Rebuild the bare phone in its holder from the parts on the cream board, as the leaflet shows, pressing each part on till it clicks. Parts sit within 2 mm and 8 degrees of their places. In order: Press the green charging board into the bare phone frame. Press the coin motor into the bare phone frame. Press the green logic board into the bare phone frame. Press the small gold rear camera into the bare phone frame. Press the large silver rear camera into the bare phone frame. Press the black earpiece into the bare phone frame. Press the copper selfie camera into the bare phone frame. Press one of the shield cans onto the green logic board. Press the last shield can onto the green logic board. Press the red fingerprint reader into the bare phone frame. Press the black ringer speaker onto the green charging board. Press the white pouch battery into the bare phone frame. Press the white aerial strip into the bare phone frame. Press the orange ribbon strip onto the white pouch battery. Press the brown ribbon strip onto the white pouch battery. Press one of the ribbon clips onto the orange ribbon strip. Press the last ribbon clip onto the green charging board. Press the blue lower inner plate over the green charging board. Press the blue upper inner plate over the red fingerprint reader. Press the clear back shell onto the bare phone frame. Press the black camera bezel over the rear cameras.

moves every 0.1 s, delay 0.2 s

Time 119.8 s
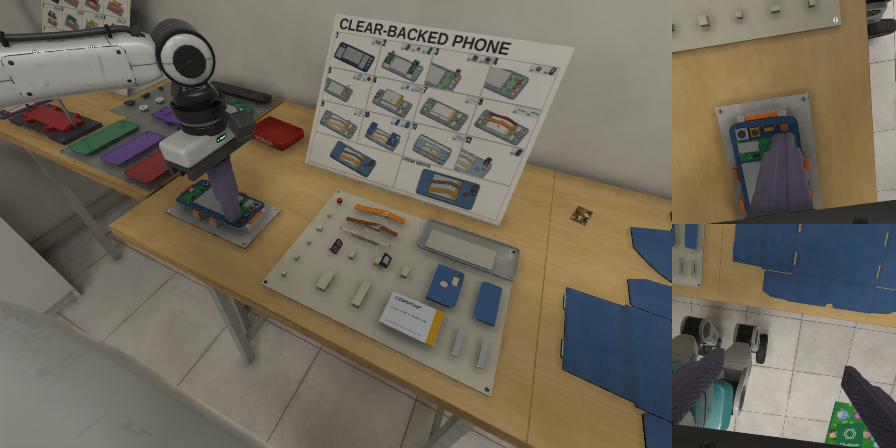C546 R591526240500600500588500453128e611494176 L453601353500600500453500412000e391530310 E528546

L532481510500500500500e528483519
L543489515
L549495517
L552499517
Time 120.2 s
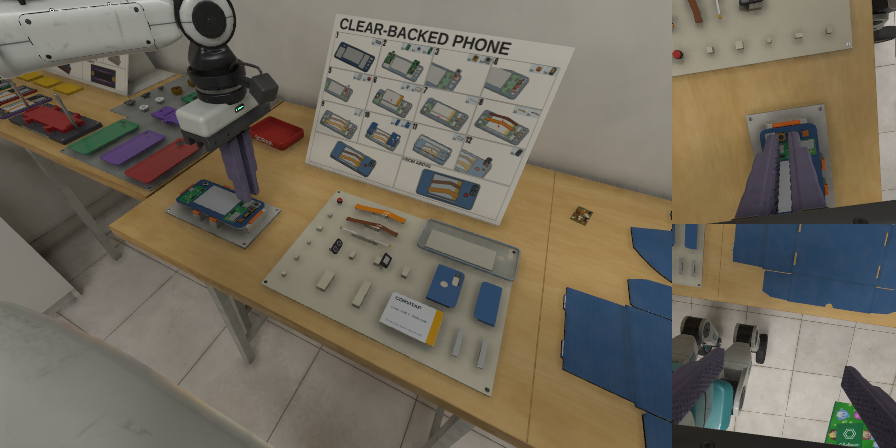C546 R591526240500600500588500453128e611494177 L464592356500600500453500412020e398526315 E528546

L552501517
L551503517501499500500e550495515
L545509515
L536515512
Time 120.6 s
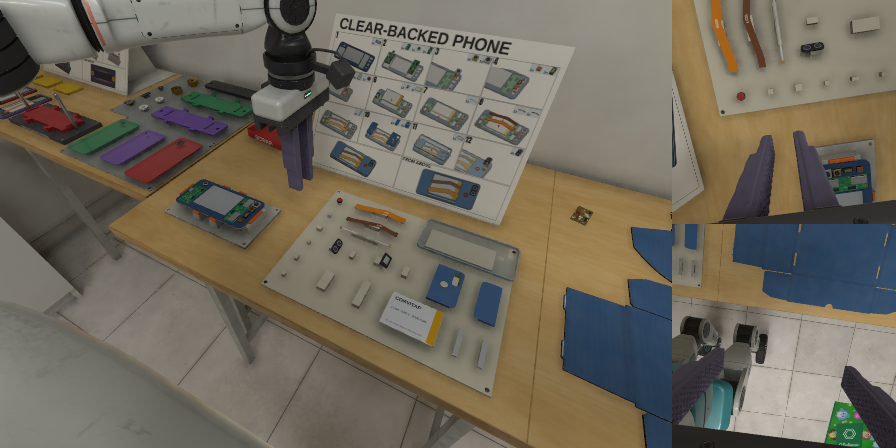C546 R591526240500600500588500453128e611494177 L486592364500600499453499412022e419523325 E528546

L521519508
L509520504
L502514502
L500508501
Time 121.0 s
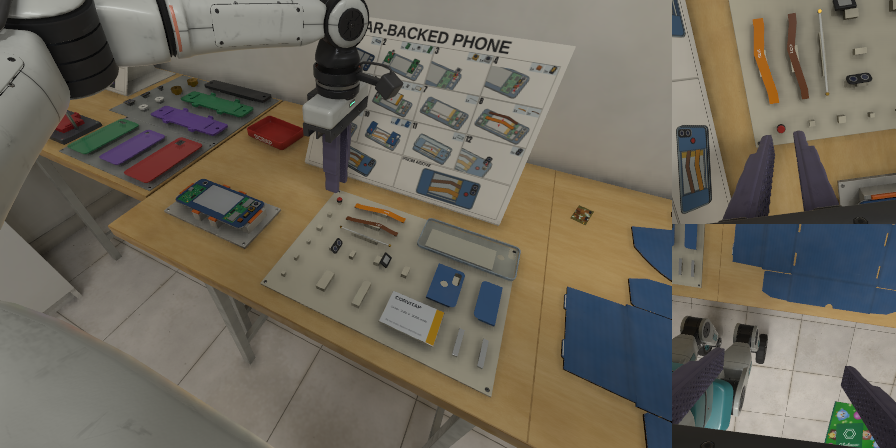C546 R591526240500600500588500453128e611494177 L499599368499600500454499411022e436525329 E528546

hold
hold
L500500500
hold
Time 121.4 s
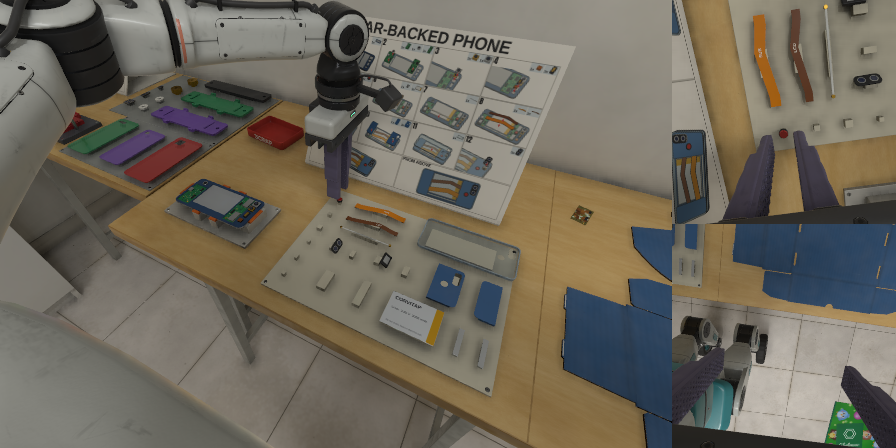C546 R591526240500600500588500453128e611494177 L499602368500600500454500411022e436526329 E528546

L500501500
L500503500
L501506500
L501508500
L500509500
L500507500
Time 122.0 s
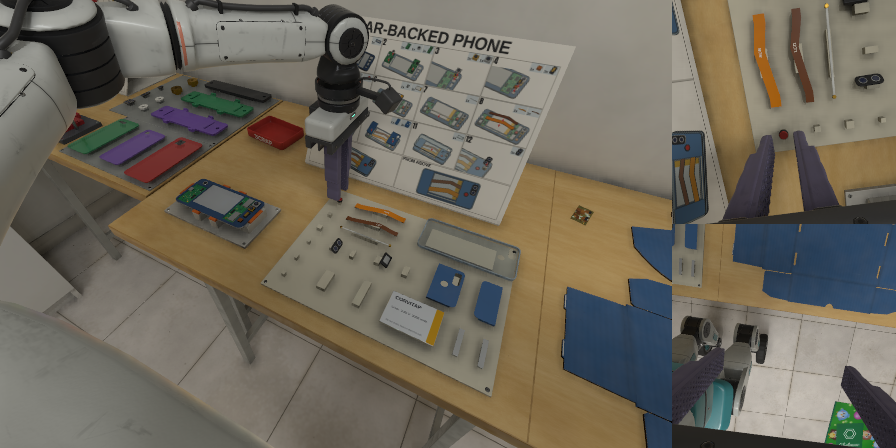C546 R591526240500600500588500453128e611494177 L500603368500600500454500411022e436527330 E528546

L500504500
hold
hold
L500500500500500499478
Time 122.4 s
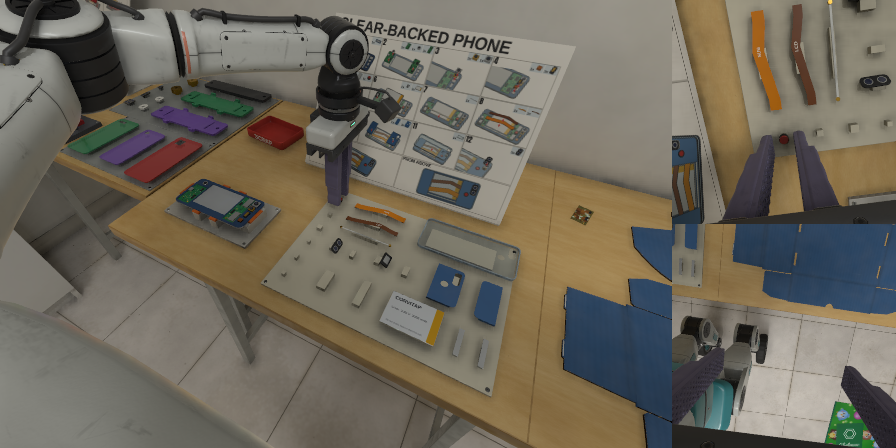C546 R591526240500600500588500453128e611494177 L500606368500600500454500411022e436528330 E528546

hold
hold
hold
hold
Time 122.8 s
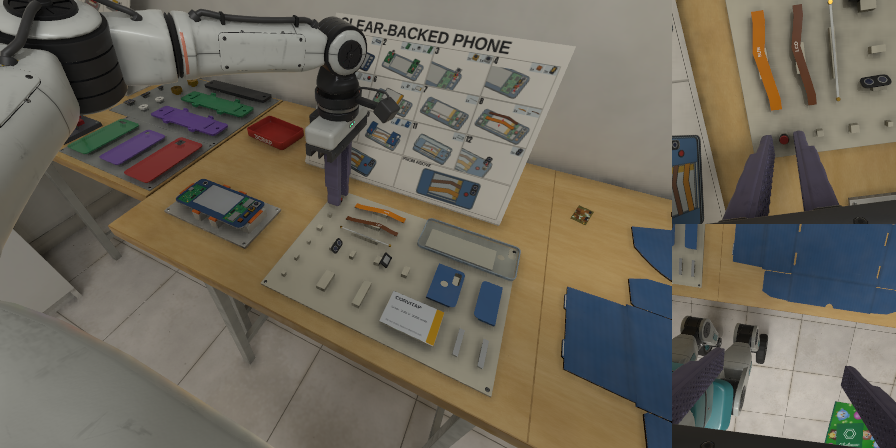C546 R591526240500600500588500453128e611494177 L500606368501600500454500411012e436528330 E528546

hold
hold
hold
L500500500500500500522
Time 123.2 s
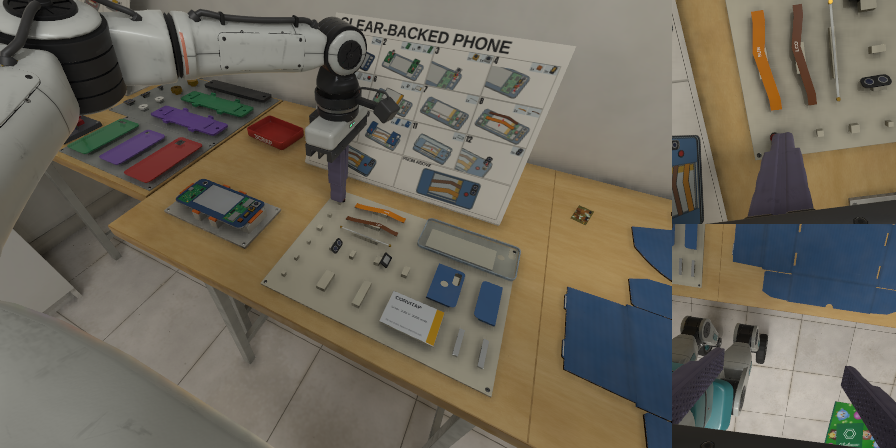C546 R591526240500600500588500453128e611494177 L500606368501600500454500411000e436528330 E528546

hold
hold
hold
hold
hold
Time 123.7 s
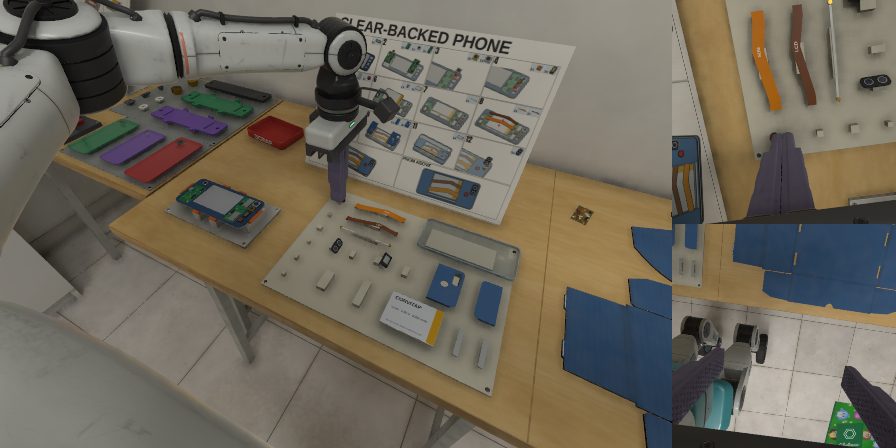C546 R591526240500600500588500453128e611494177 L500606368501600500454500411021e436528330 E528546

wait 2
L500494500
L500489500
L500489500e502493500
L500493500e501492499
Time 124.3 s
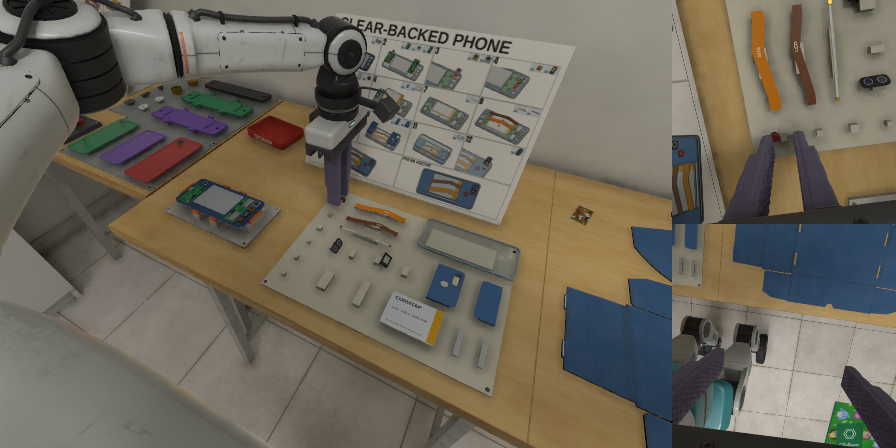C546 R591526240500600500588500453128e611494177 L500605368501600500454500411022e435528330 E528546

Le501497500
hold
hold
hold
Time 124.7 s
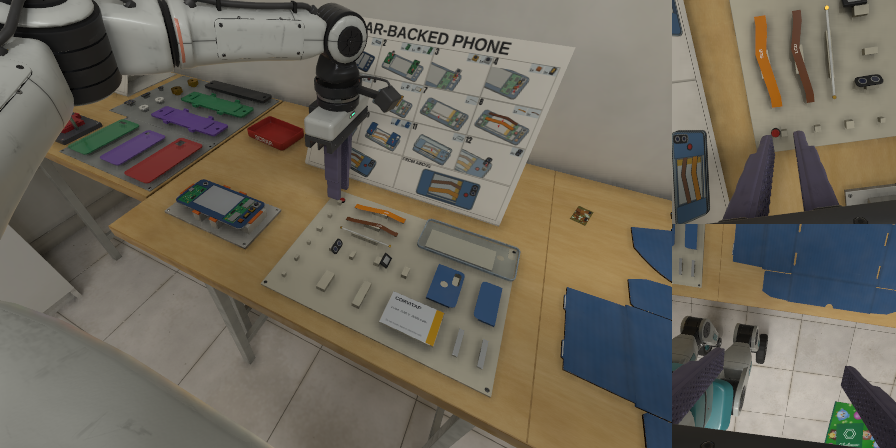C546 R591526240500600500588500453128e611494177 L500602368501600500454500411022e436526329 E528546

L500499500500499501500
L500499500499497501500
L500498500499491500500
L500498500499485500500
L500498500499483501500
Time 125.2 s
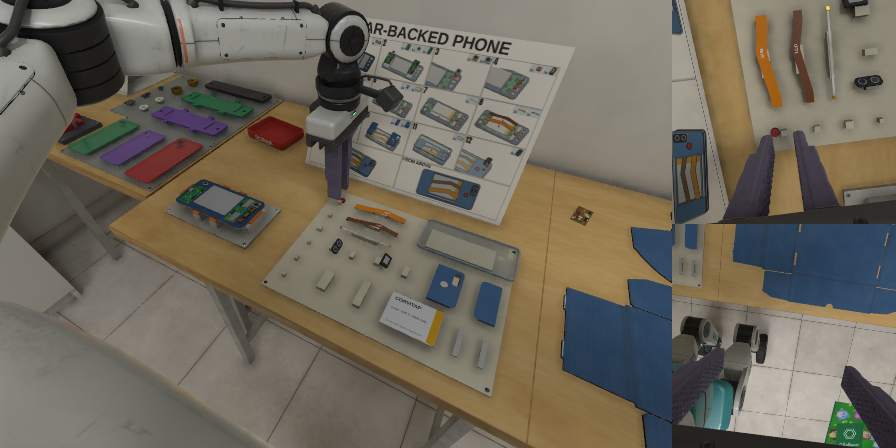C546 R591526240500600500588500453128e611494177 L500602368500600499457499410022e436526330 E528546

L501498500499482501500
L501498501498482501500
L501498501498483501500
L502499502499483501500
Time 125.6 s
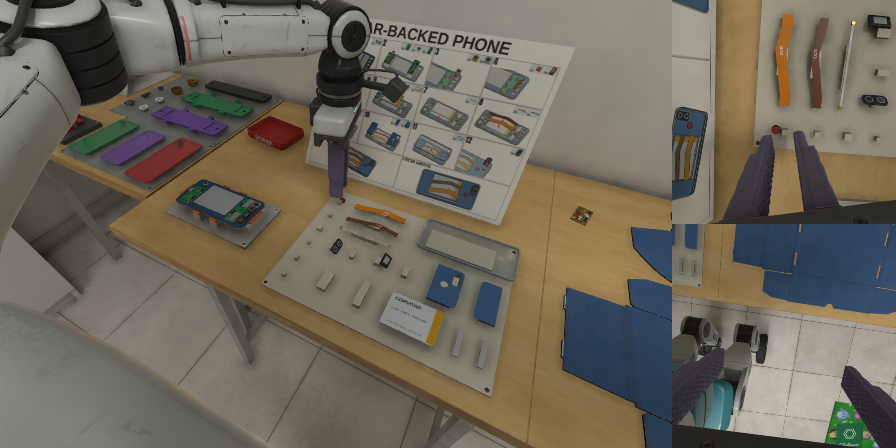C546 R591526240500600500588500453128e611494177 L500601369499600498482498402022e438526330 E528546

L502499502499483502500e508495499
L502500502499482502500
L503500503499482501500
L502501502499483501500
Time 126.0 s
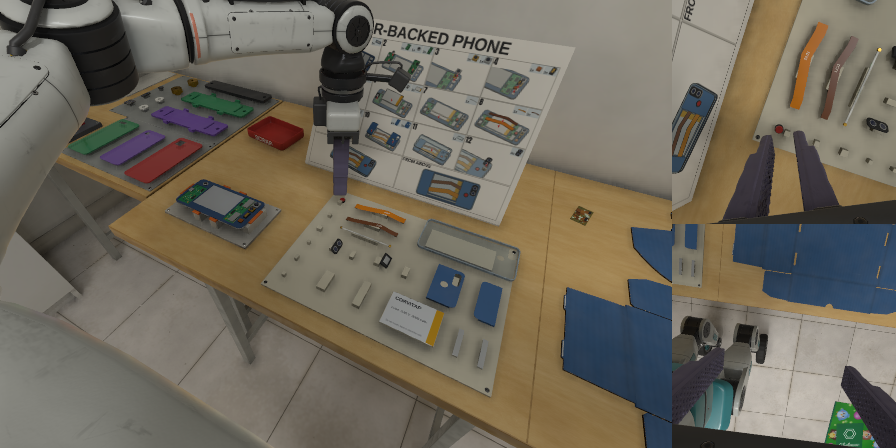C546 R591526240500600500588500453128e611494177 L501600369498600495509495400022e441525330 E528546

L501502501499483502500
L501503501499483502500
L501503501499483502500
L500502500499483502500
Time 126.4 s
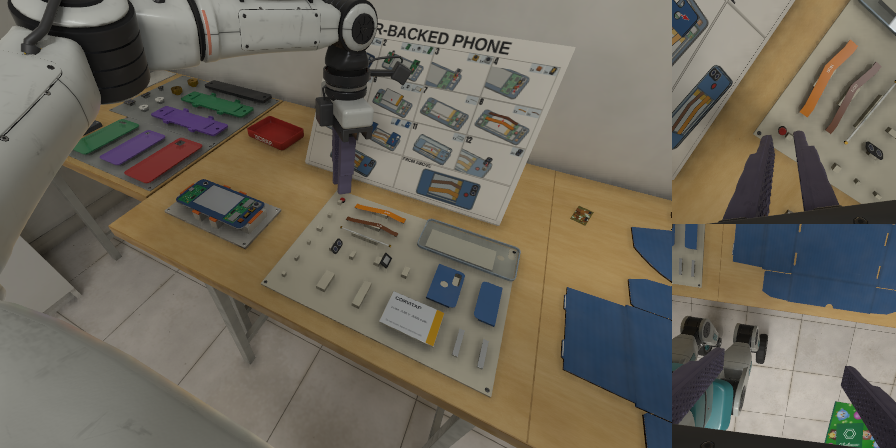C546 R591526240500600500588500453128e611494177 L501601370497600493532494405022e443526330 E528546

L500501500500482502500
L500501500500482502500
L500502500499483502500e506498500
L500501500499483502500
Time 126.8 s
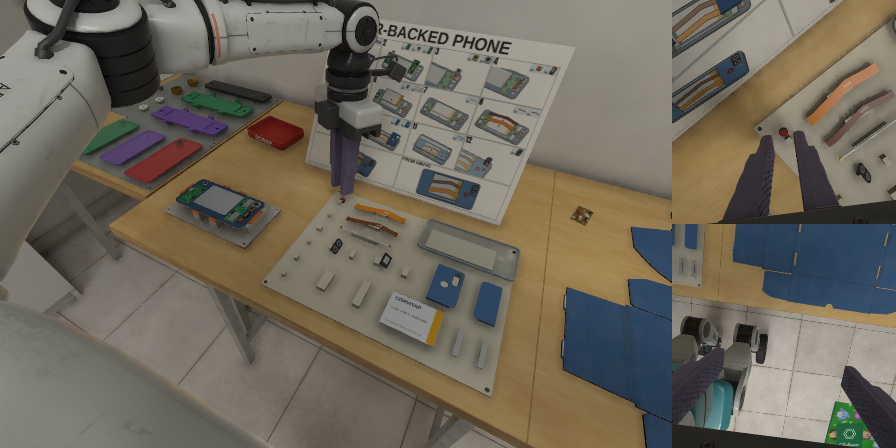C546 R591526240500600500588500453128e611494177 L502601370496600491556495417022e445526330 E528546

L500500501499483503500
L500501500499483503500
L500502500500483503500
L500501500500483503500
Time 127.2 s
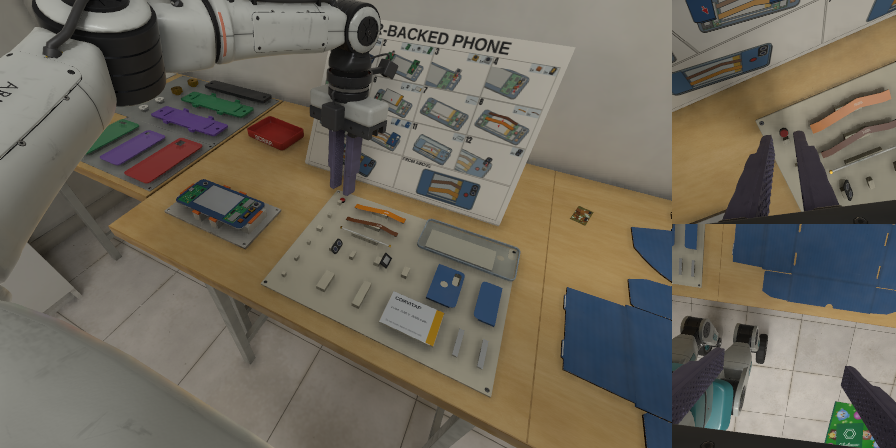C546 R591526240500600500588500453128e611494177 L502602370495599488578496438022e448526330 E528546

L500500500499484502500
L500500500500489502500
L500500500500495501500
L500500500500498500500
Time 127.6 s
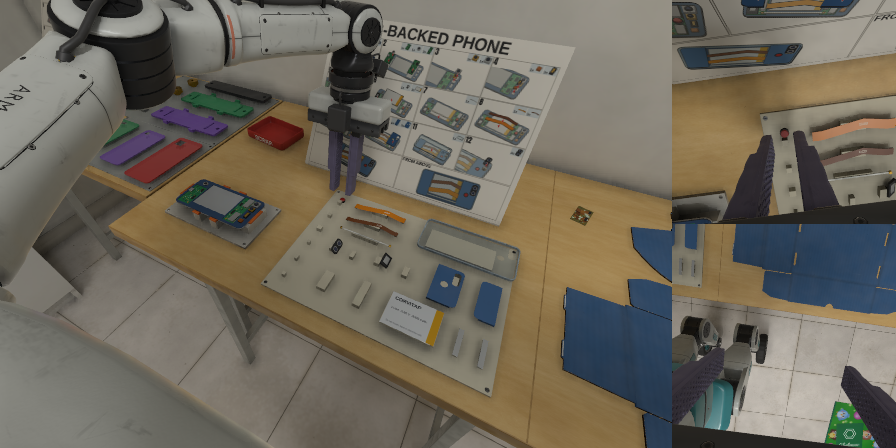C546 R591526240500600500588500453128e611494177 L501602370495599486591499459022e450527330 E528546

hold
hold
L500498500500501500496
L500496499501501499500
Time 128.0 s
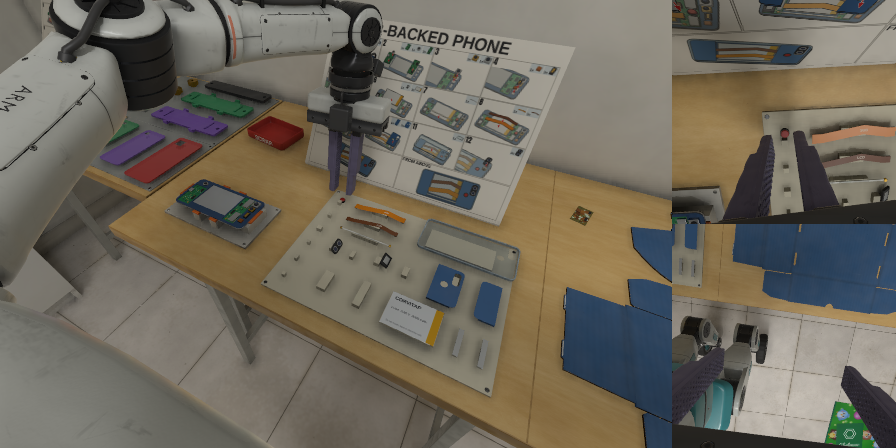C546 R591526240500600500588500453128e611494177 L502602370494599486592500462022e450527330 E528546

L499496497504503498500
L498499496507504497500
L499502496508505496500e478490499
L500503498507505496500
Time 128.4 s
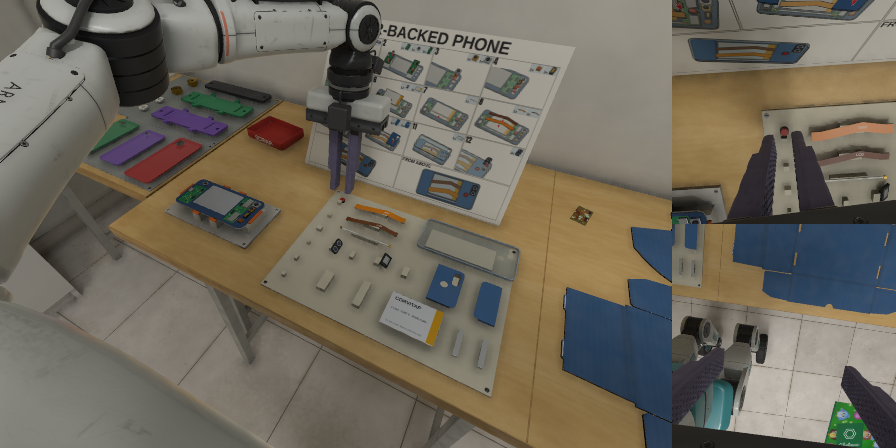C546 R591526240500600500588500453128e611494177 L501601369496599491591500459018e444525330 E528546

L500502499504503498500
L500502500502501499500
hold
hold
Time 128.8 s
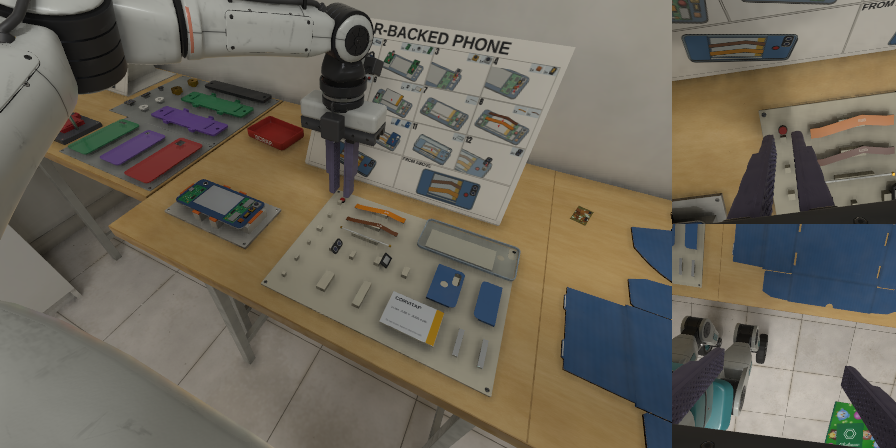C546 R591526240500600500588500453128e611494177 L501602369500600500589500454018e438523329 E528546

hold
L502496503500501500504
L504493507
L504498507500500500500
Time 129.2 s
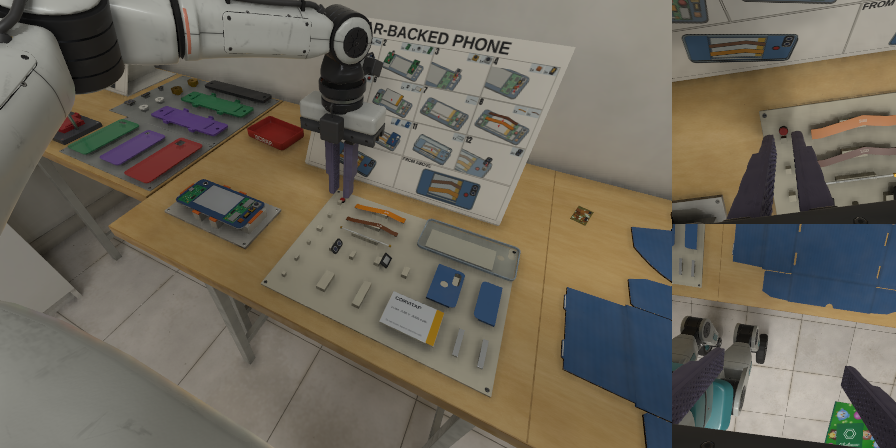C546 R591526240500600500588500453128e611494177 L501602369500600500588500453018e439523329 E528546

L503506505
hold
hold
L500500500
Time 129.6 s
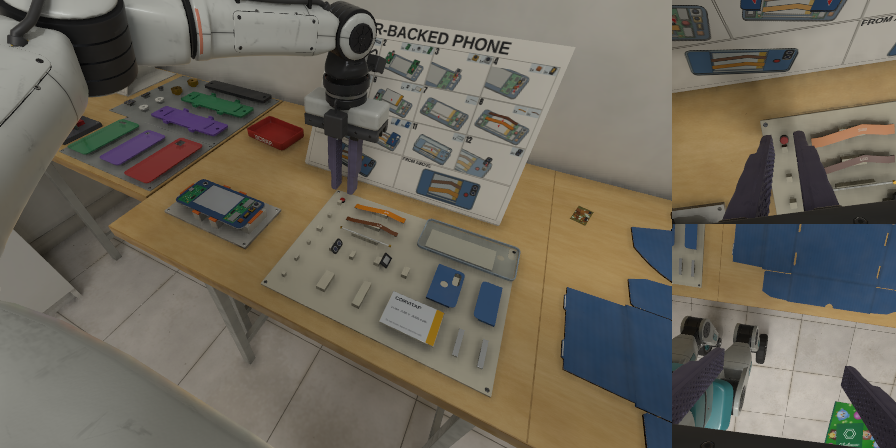C546 R591526240500600500588500453128e611494177 L503602371500600500588500453022e441524329 E528546

hold
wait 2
L500505500
L500511500
L500513500
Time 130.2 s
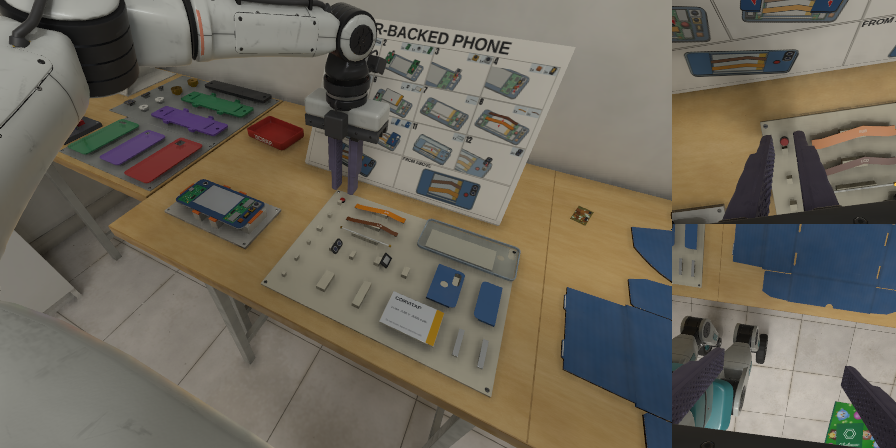C546 R591526240500600500588500453128e611494177 L503603372500600500588500453022e441524329 E528546

L500510500
L500507500
L500504500
L500502501
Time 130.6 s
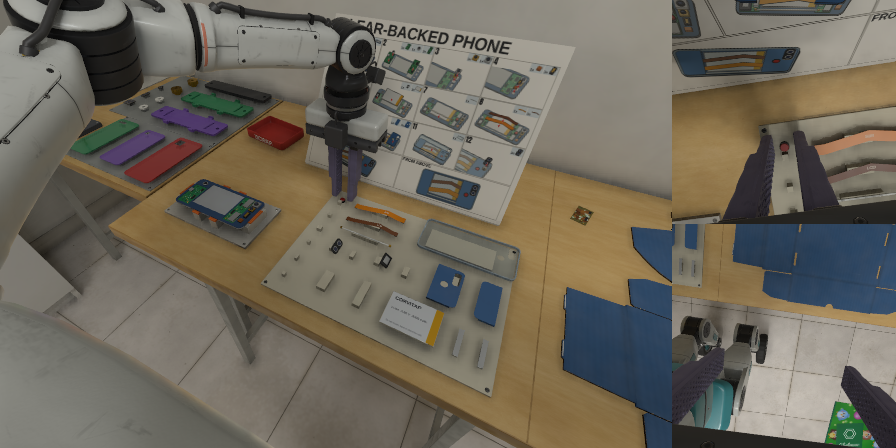C546 R591526240500600500588500453128e611494177 L503607371500600500588500453022e442526330 E528546

hold
L500500500500500500478
hold
hold
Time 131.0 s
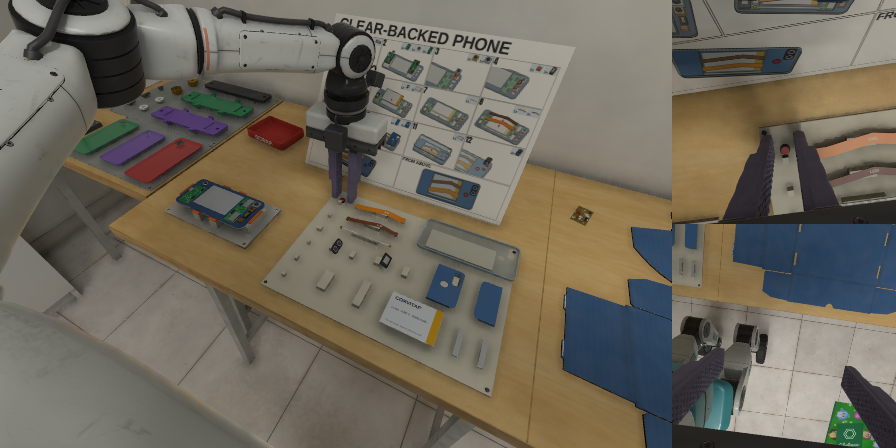C546 R591526240500600500588500453128e611494177 L503608372500600500588500453022e442527330 E528546

hold
hold
hold
hold
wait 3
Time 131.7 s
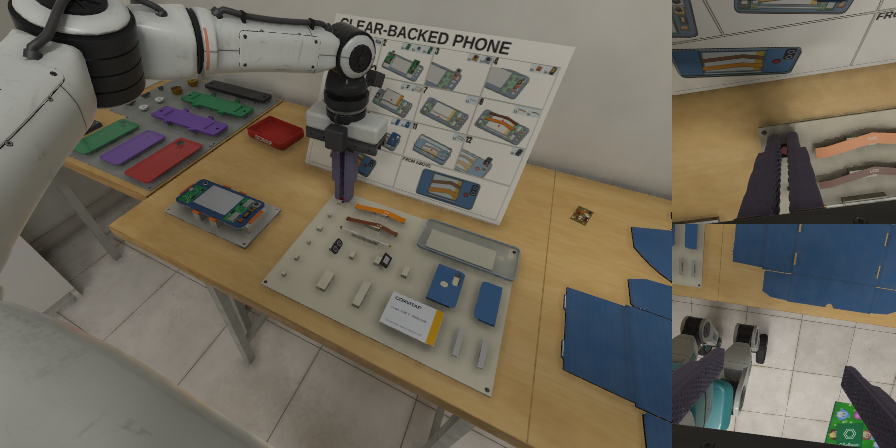C546 R591526240500600500588500453128e611494177 L503608372500600500588500453008e442526330 E528546

L500497500500499500500
L500493500500496500500
L500488500500491500500
L499485500500485500500
L498481499500482500500
L495478498499482500500e495487497
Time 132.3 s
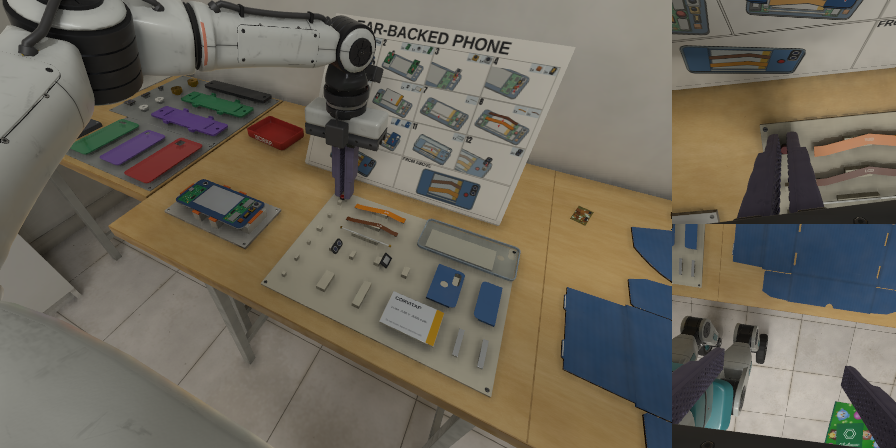C546 R591526240500600500588500453128e611494177 L503605372500600500593500462008e441524330 E528546

L488478496499482500500e488485496
L481480495500482500500e480486495
L474485492500482500500
L469490491499482500500
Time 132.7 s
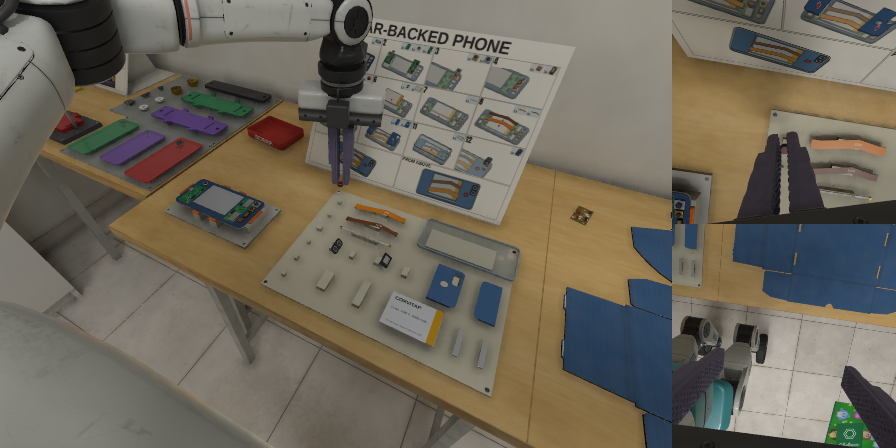C546 R591526240500600500588500453128e611494177 L499595370500600500599500489008e435518328 E528546

L466496491499482500500
L466499491499483501500
L467500490499483501500
L467500490500482500500
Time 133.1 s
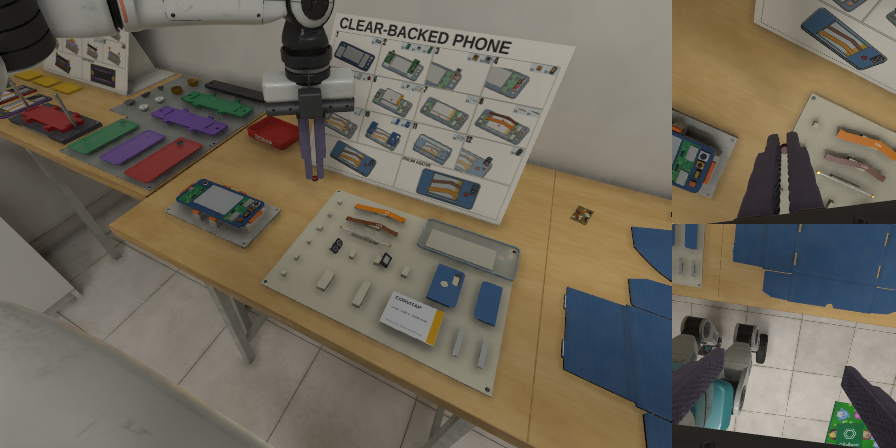C546 R591526240500600500588500453128e611494177 L485592367501600500599499517008e421517324 E528546

L466500490500482500500e469500487
L466500491499482500500
L468501491499482501500
L470503491500482501500
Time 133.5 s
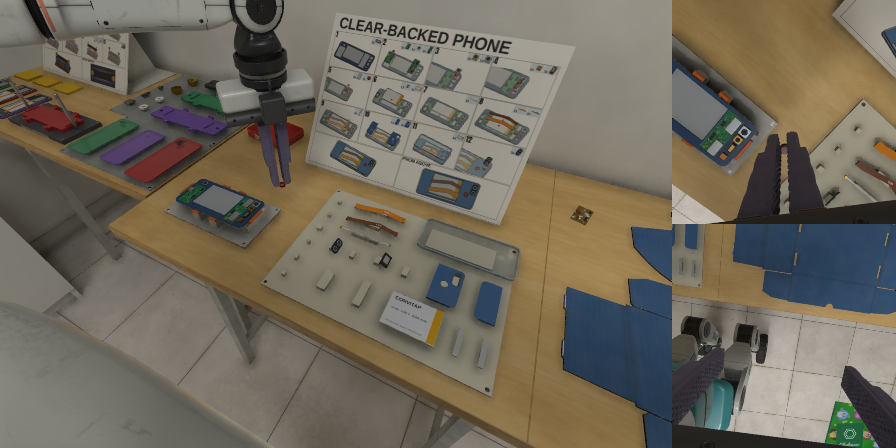C546 R591526240500600500588500453128e611494177 L471592362501600500590499543008e407518319 E528546

L474505492500482500500
L479507494499482500500
L485509496499483501500
L490511497500483501500
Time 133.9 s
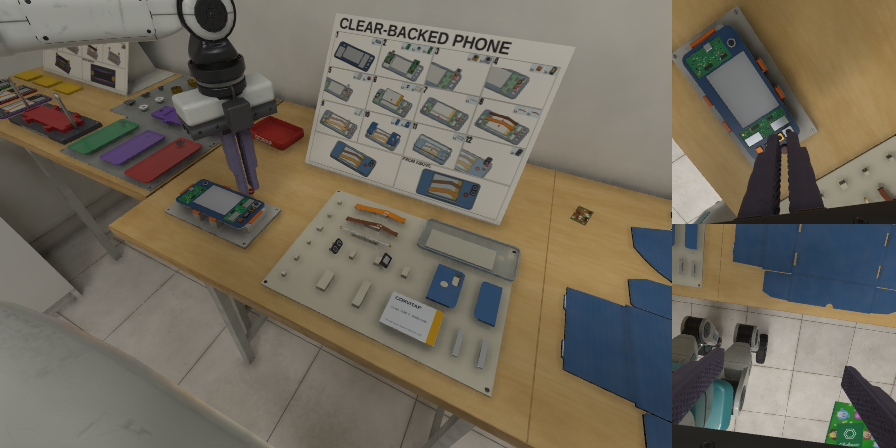C546 R591526240500600500588500453128e611494177 L458593359501600500575499566008e397521313 E528546

L495510498500482500500
L498508500500483500500
L500505501500489500500
L500503500500495500500
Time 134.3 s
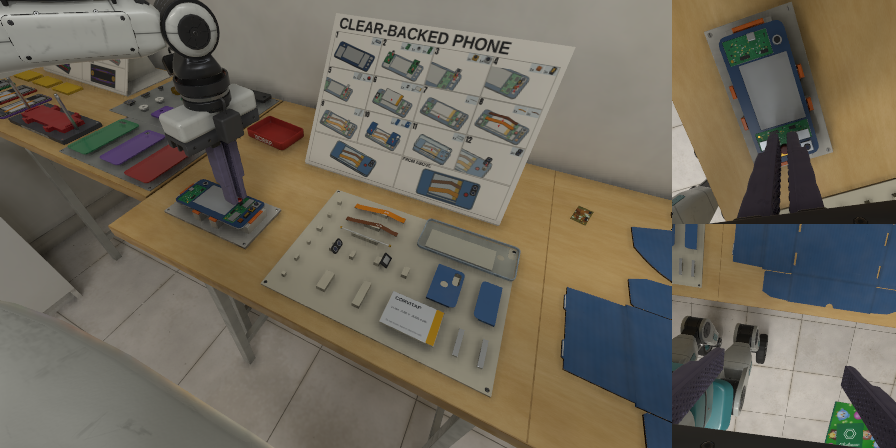C546 R591526240500600500588500453128e611494177 L454597358500600500554500584008e395523312 E528546

L500501500
hold
L500500500500500500500
hold
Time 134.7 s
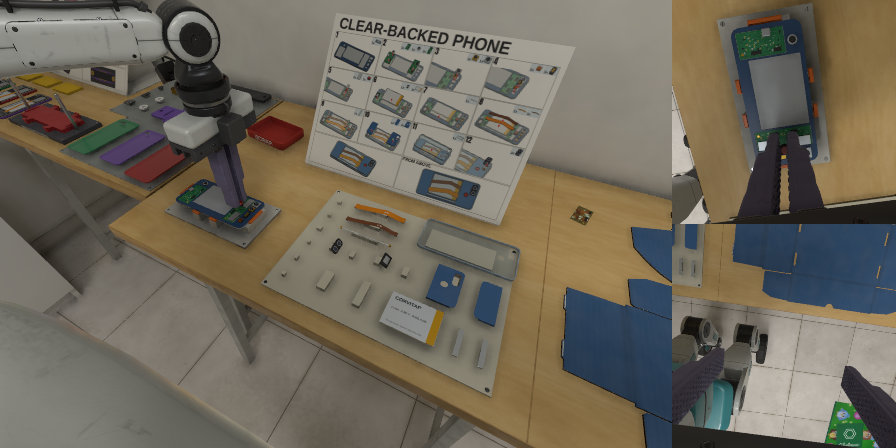C546 R591526240500600500588500453128e611494177 L454599358500600500548500588008e395524312 E528546

L500501500
L500504500500499500500
L500507499
L500507499
L500506500
L500506500
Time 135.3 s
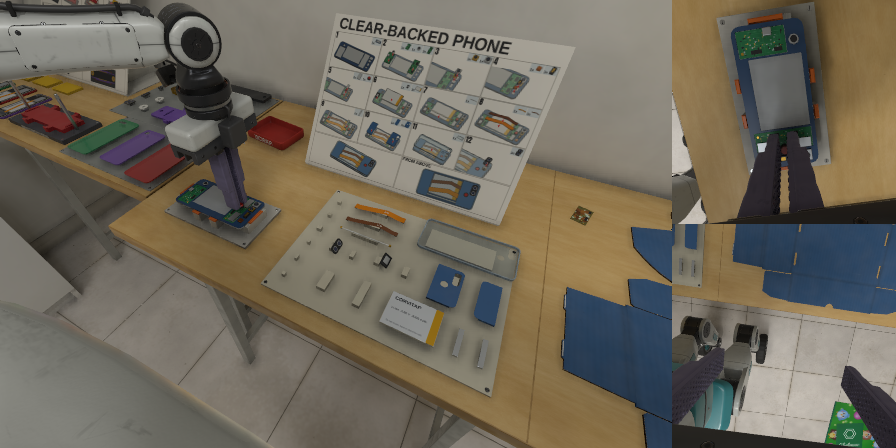C546 R591526240500600500588500453128e611494177 L454601357500600500547500588008e395524312 E528546

L500507500
L500509500
L500512500
L500512499
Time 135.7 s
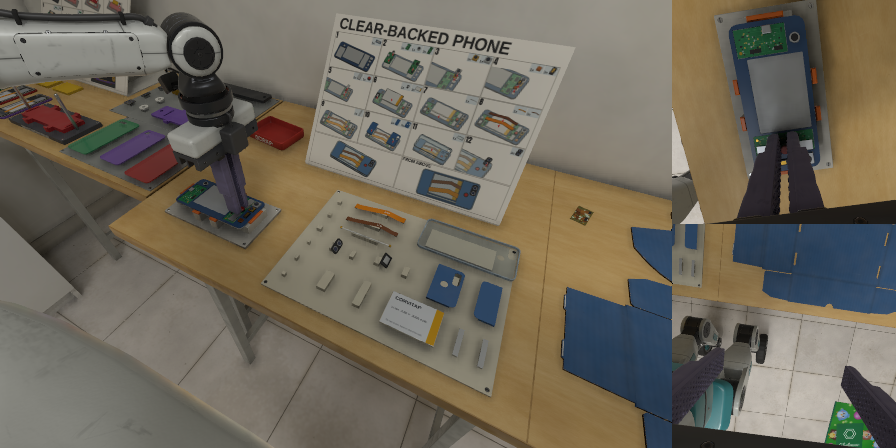C546 R591526240500600500588500453128e611494177 L454602358500600500547500588008e395525313 E528546

L500512499
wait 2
L500507500
L500502500500500500510
L500501500500500500507
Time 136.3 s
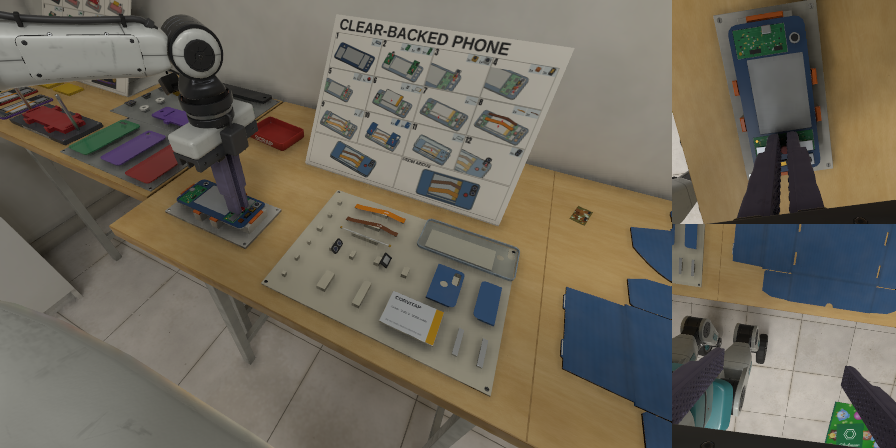C546 R591526240500600500588500453128e611494177 L454602358500600500547500588008e395525313 E528546

hold
hold
hold
hold
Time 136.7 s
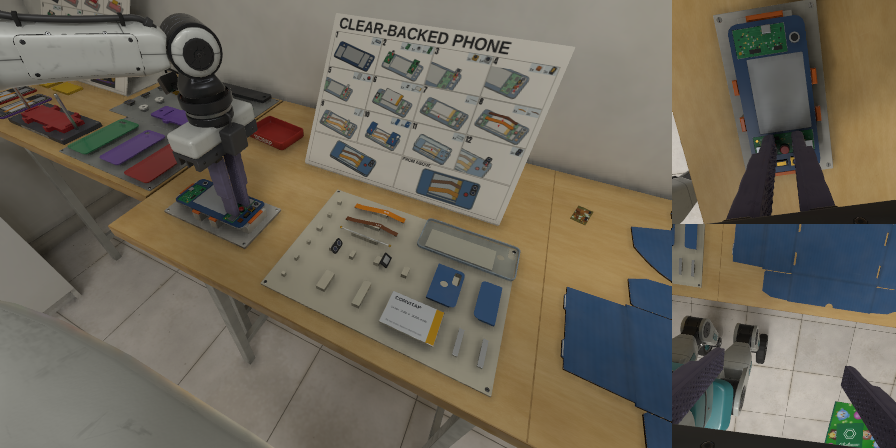C546 R591526240500600500588500453128e611494177 L454603358500600500547500588015e395525312 E528546

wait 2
L500494500
L501486499500499500500
L509479497
L518476493500500500521
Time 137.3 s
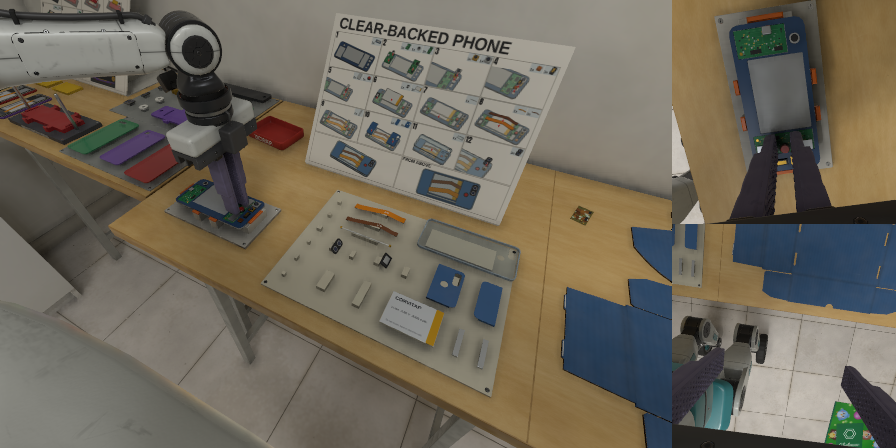C546 R591526240500600500588500453128e611494177 L454600357500600500546500589015e395525312 E528546

L532482488
L543489483500499500500
L549496480
L550499480e535487516
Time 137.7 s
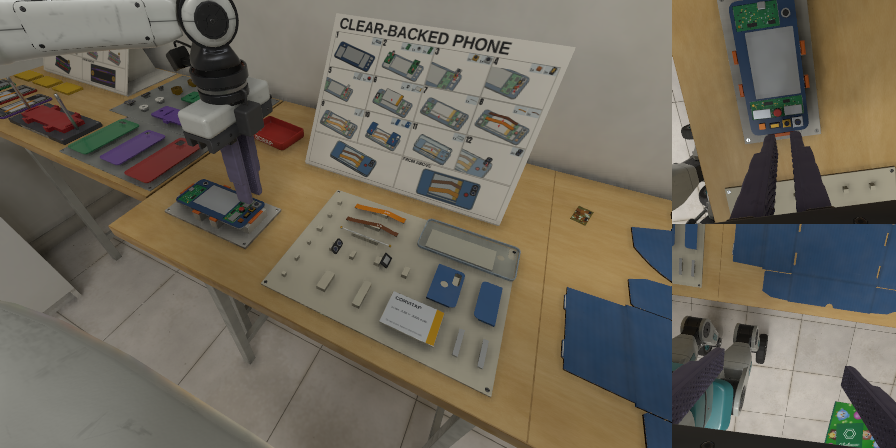C546 R591526240500600500588500453128e611494177 L465592354500600500546500589015e399521315 E528546

L551500480e537485514
L551500480500499499500e540488513
L551500479e542490511
L551500480
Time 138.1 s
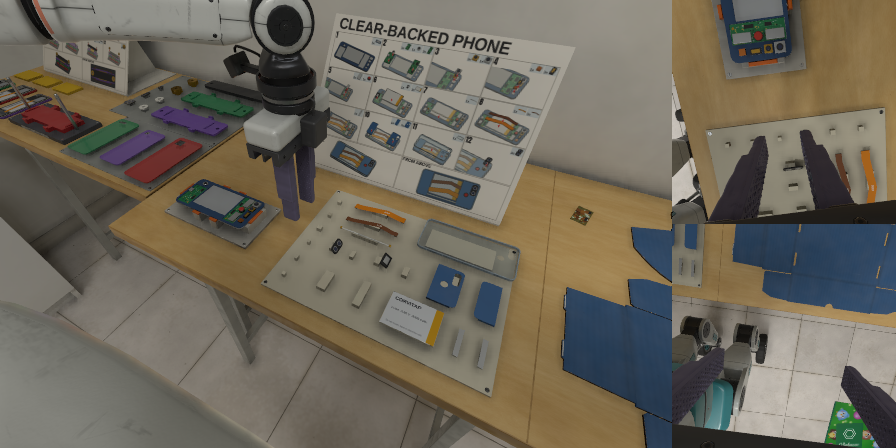C546 R591526240500600500588500453128e611494177 L490592344500600501545500589036e418514323 E528546

L551501480500499499500
L549503480
L543510483
L535516487500499499500e535505502
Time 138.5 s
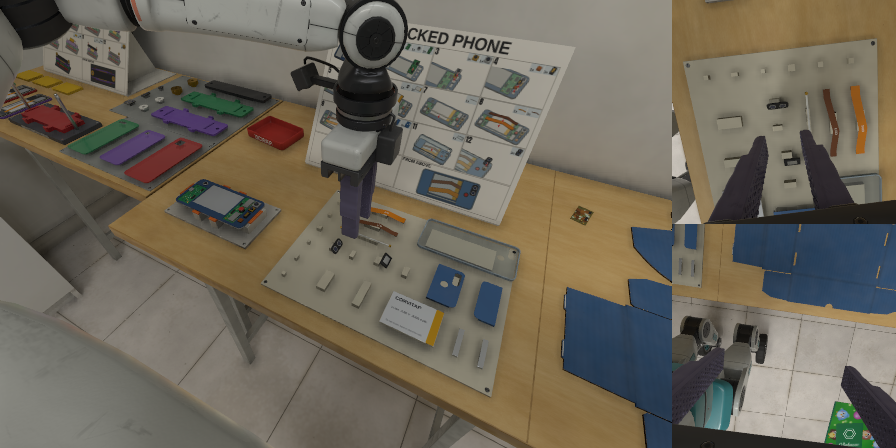C546 R591526240500600500588500453128e611494177 L509592336500600500544500590036e433512326 E528546

L521520492e523505501
L509520496
L502515500
L500509500500500500500
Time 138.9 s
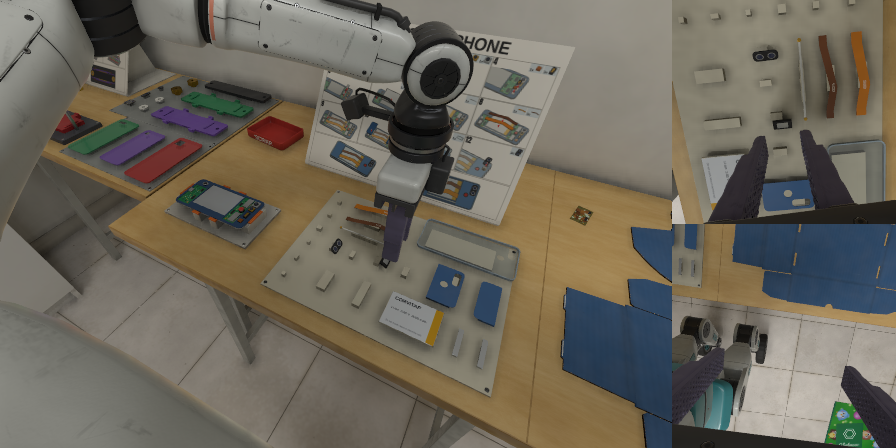C546 R591526240500600500588500453128e611494177 L522600331500600500543500590036e449514327 E528546

hold
hold
hold
L499500501
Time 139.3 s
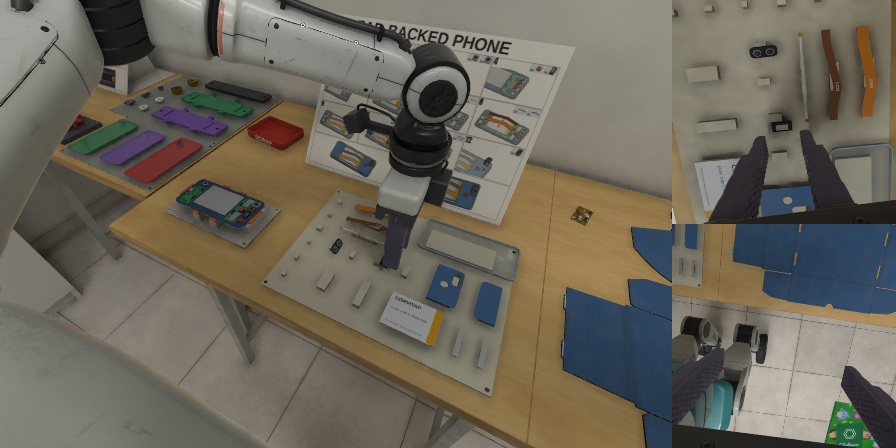C546 R591526240500600500588500453128e611494177 L522602331500600500543500590036e450516327 E528546

hold
L499500500500500500495
L498500500500501500500
L498500500
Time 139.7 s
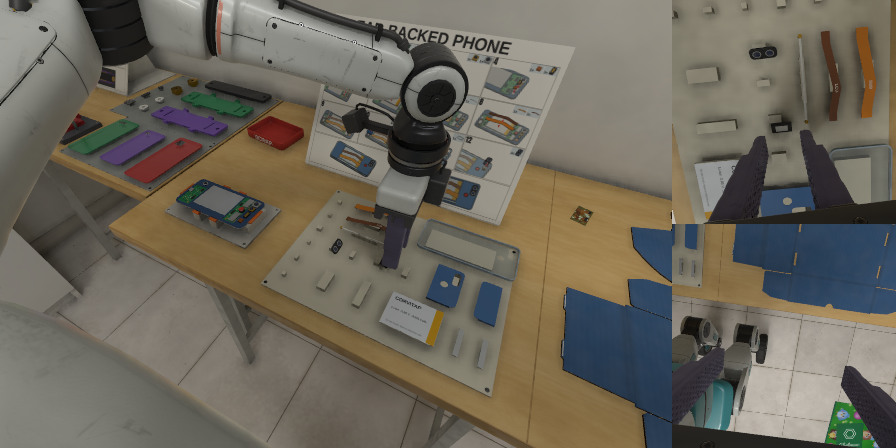C546 R591526240500600500588500453128e611494177 L522602331500600500543500590036e449516327 E528546

L498500500500501500500
L499500501500501500500
hold
hold
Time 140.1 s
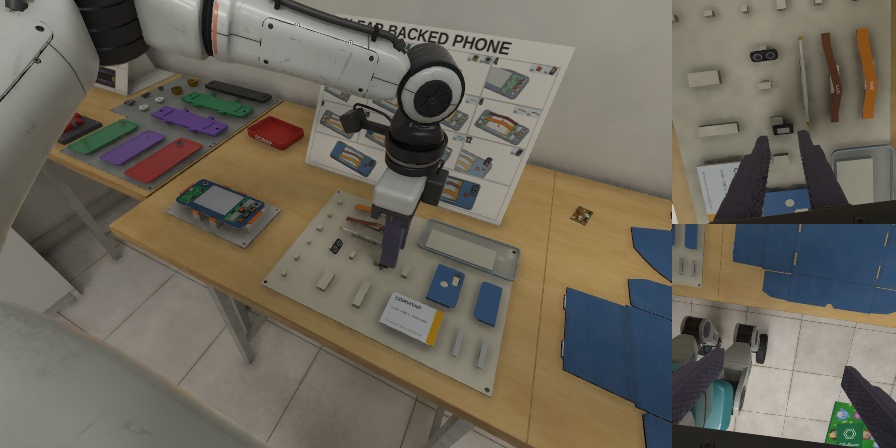C546 R591526240500600500588500453128e611494177 L521602331500600500544500590031e449516327 E528546

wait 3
L500506499
L500512499500499500500
L500514500
L500511500
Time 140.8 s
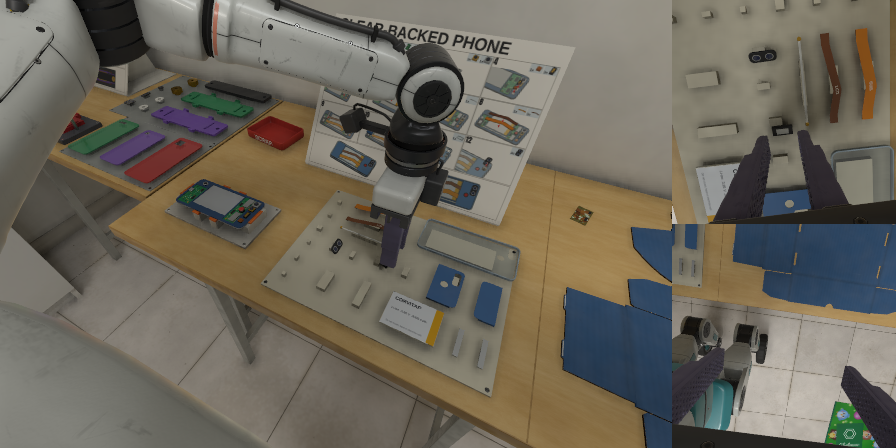C546 R591526240500600500588500453128e611494177 L521604331500600500544500590031e449517328 E528546

L500508500
L500505500
hold
hold
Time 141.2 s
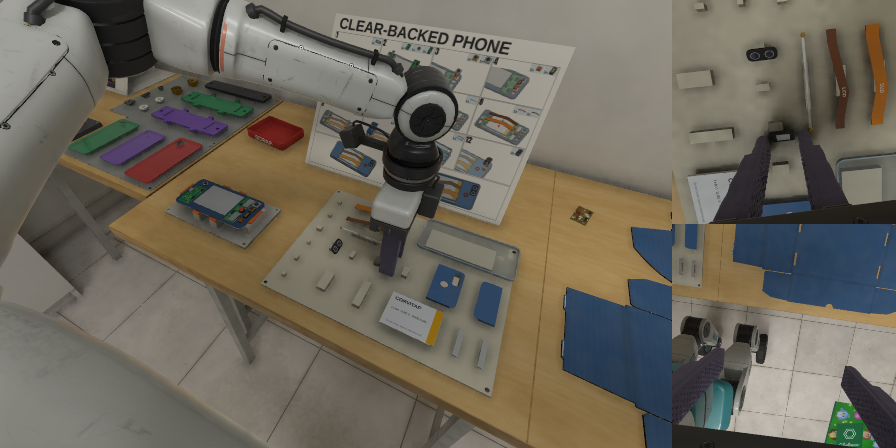C546 R591526240500600500588500453128e611494177 L521609331500600500544500590031e450519328 E528546

L500500500500500500490
hold
hold
hold
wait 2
